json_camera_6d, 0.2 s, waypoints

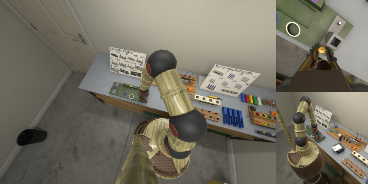R 49 78 1012, 0 39 92, 95 -29 13, 27. Base. Camera 1011, 0 -39 -92
{"arm": {"position": [0.049, 0.078, 1.012], "rotation": [-0.315, -0.874, 0.369, 0.949, -0.289, 0.127], "gripper": 0.027}, "base": [0.000, 0.000, 0.000]}

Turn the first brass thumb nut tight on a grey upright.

{"arm": {"position": [0.049, 0.077, 1.012], "rotation": [0.235, -0.893, 0.384, 0.972, 0.217, -0.088], "gripper": 0.000}, "base": [0.000, 0.000, 0.000]}
